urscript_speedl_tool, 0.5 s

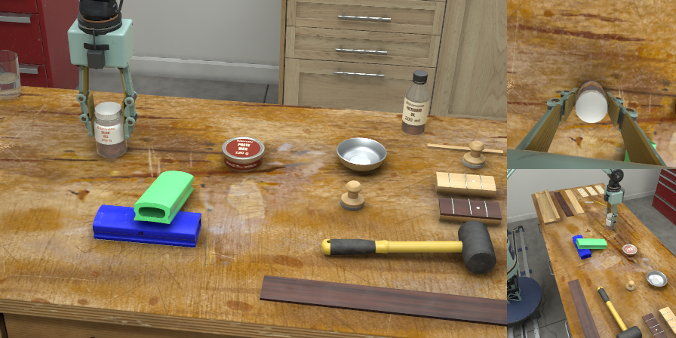R -307 952 1591, 0 100 0, 99 0 -11, 67. Camera 1019, 1 56 83, 100 -1 0

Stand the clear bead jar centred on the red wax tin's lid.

speedl(in_tool([0.000, 0.010, -0.069, 0.00, 0.00, 0.00]), a=5)
rq_move(182)
